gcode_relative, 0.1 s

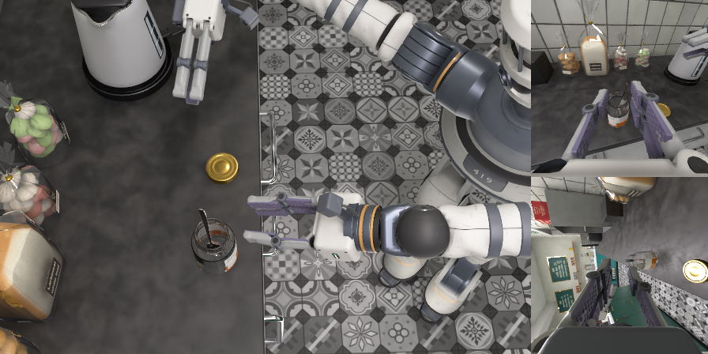R 457 -385 222, 78 51 -36, -29 -21 -93, 26. L 534 -163 191, 47 -81 -35, -85 -52 5, 35. Camera 779 99 1024, -32 -33 -89, -69 72 -2

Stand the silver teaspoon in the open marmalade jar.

T1 G91 G1 X0.0 Y0.1 Z0.0
T2 G91 G1 X-3.2 Y6.0 Z3.4
